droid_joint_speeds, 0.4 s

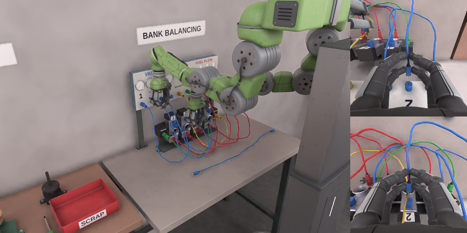R joints -33 11 59 27 40 -118 -20, 512 76 944, 0 0 -100, -4 100 0, 0, tips 18 -6 147, 18 9 148, -18 12 146, -18 -11 146. L joints 3 19 70 17 49 -134 -45, 609 227 1058, 0 0 -100, 2 100 0, 0, tips 18 6 148, 18 -9 148, -18 -11 146, -18 11 146. Torso joints 804. Base. Camera -442 892 1590, 73 -52 -43, -59 -81 -3

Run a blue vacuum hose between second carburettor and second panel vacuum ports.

[0.05, 0.25, -0.21, -0.10, -0.05, 0.09, -0.10, 1.00, 0.000, 0.000, 0.000, 0.000, 0.000, 0.000, 0.000, 0.000, 0.000, 0.000, 0.000, 0.000, 0.00, 0.32, -0.32, -0.07, -0.08, 0.12, -0.07, 1.00, 0.000, 0.000, 0.000, 0.000, 0.000, 0.000, 0.000, 0.000, 0.000, 0.000, 0.000, 0.000, 0.000, 0.000, 0.000, 0.000]
